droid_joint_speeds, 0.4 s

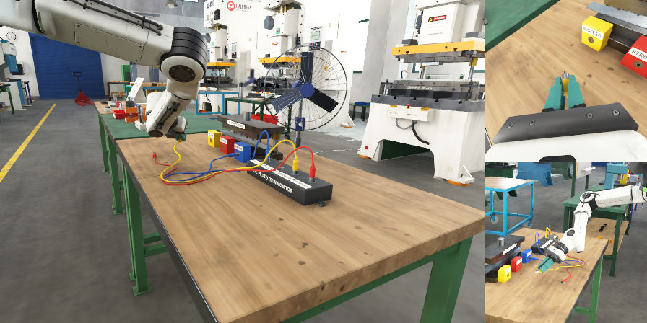R joints 32 78 -127 103 -2 -39 -83, 901 228 65, 66 45 -60, 56 -83 0, 13. Torso joints 452. Base. Camera 248 -726 295, 70 66 -28, 69 -72 1

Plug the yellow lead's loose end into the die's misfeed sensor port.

[-0.57, -0.23, 0.29, -0.39, 0.45, -1.03, 0.33, 1.00, 0.005, 0.000, 0.000, 0.000]
